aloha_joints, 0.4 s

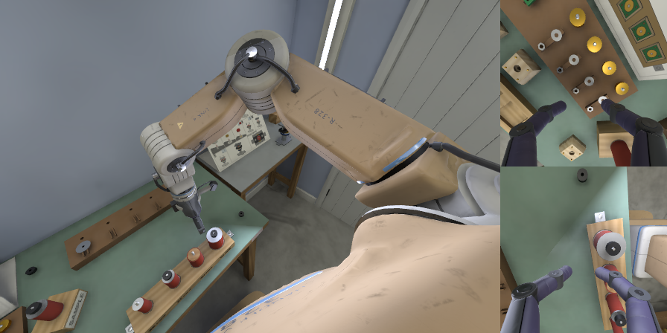R joints 111 -5 -127 88 -51 21 6, 387 -69 126, 0 0 -100, -100 4 0, 32, tips 0 -24 146, 0 24 147. L joints 101 52 -124 79 -66 11 -85, 407 467 88, 0 -1 -100, 92 -38 0, 48, tips 0 33 146, 0 -32 146. Torso joints 586. Base. Camera 81 -44 610, 58 -44 -68, -60 -80 0
[1.763, 0.911, -2.168, 1.380, -1.144, 0.196, -1.485, 0.38, 0.000, 0.033, 0.146, 0.000, -0.032, 0.146, 1.931, -0.079, -2.222, 1.544, -0.895, 0.366, 0.105, 0.25, 0.000, -0.024, 0.146, 0.000, 0.024, 0.147, 0.586, 0.000, 0.000, 0.000]

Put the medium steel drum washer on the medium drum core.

[1.765, 0.911, -2.167, 1.384, -1.146, 0.193, -1.482, 0.38, 0.000, 0.033, 0.146, 0.000, -0.032, 0.146, 1.931, -0.075, -2.222, 1.549, -0.894, 0.363, 0.106, 0.25, 0.000, -0.025, 0.146, 0.000, 0.024, 0.146, 0.586, 0.026, -0.018, -0.182]
